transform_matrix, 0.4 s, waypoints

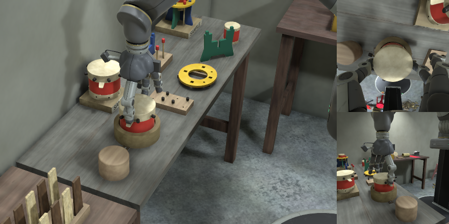R 677 45 110, 0 0 -100, 1 -100 0, 97, tips 0 -62 176, 30 102 173, 0 58 178, -30 102 173. Camera 208 1260 1021, 24 -78 -58, -95 -32 3
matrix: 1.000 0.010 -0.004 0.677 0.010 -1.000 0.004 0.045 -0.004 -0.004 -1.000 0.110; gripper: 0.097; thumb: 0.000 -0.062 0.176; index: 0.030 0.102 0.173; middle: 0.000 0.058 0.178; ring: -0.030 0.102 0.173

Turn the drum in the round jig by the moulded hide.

matrix: 0.849 -0.528 -0.005 0.676 -0.528 -0.849 0.000 0.047 -0.004 0.003 -1.000 0.110; gripper: 0.083; thumb: 0.000 -0.048 0.176; index: 0.030 0.095 0.176; middle: 0.000 0.036 0.176; ring: -0.030 0.095 0.176
